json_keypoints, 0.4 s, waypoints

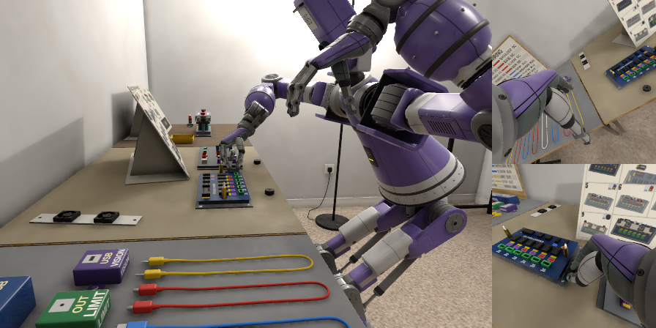R 483 -58 31, -6 52 -85, 99 11 -1, 2, tips 15 34 124, 16 59 125, 6 44 75, -10 40 66. L 348 367 259, 0 0 -100, -100 0 0, 96, tips 15 12 123, 21 -106 124, 4 -106 125, -13 -107 122. Base. Camera 565 965 317, -11 -96 -26, -99 12 1
{"right": {"points": [490.7, -120.4, 133.6, 472.3, -59.1, 31.4, 494.6, -56.8, 31.3], "thumb": [14.9, 34.0, 124.3], "index": [15.6, 59.3, 125.4], "middle": [6.0, 43.5, 74.8], "ring": [-9.8, 40.3, 66.5]}, "left": {"points": [348.0, 367.3, 379.3, 290.0, 367.2, 259.3, 406.0, 367.3, 259.3], "thumb": [15.1, 12.0, 123.1], "index": [21.1, -105.7, 124.2], "middle": [4.0, -106.2, 125.3], "ring": [-12.5, -106.9, 121.5]}, "base": [0.0, 0.0, 0.000]}

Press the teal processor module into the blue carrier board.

{"right": {"points": [491.0, -115.1, 134.9, 472.8, -53.8, 32.7, 495.0, -51.5, 32.6], "thumb": [14.9, 33.9, 124.3], "index": [15.9, 59.0, 125.8], "middle": [6.1, 43.9, 74.5], "ring": [-9.4, 40.3, 66.3]}}
